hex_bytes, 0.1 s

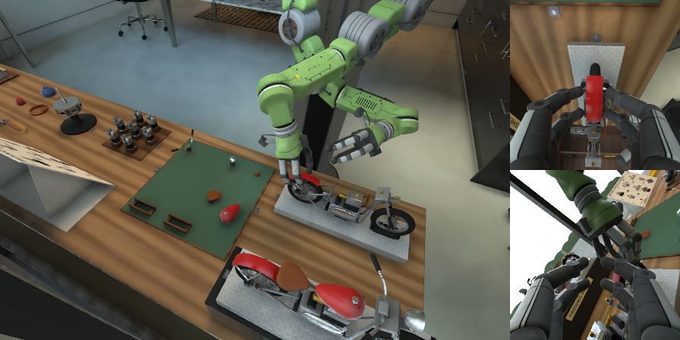R 228 483 492, -87 7 -48, -26 77 59, 16, tips 18 -16 147, 18 16 146, -18 15 146, -18 -16 147. L 139 558 477, 35 92 -19, 44 2 90, 30, tips 18 22 146, 18 -24 146, -18 -24 147, -18 23 146. Base. Camera 689, 1 75 66, 100 -2 0

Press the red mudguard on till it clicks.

800800800800800800E07800800800800800800800800800800800800800800800800800800C1A800800800800800800800800800800800800800800800
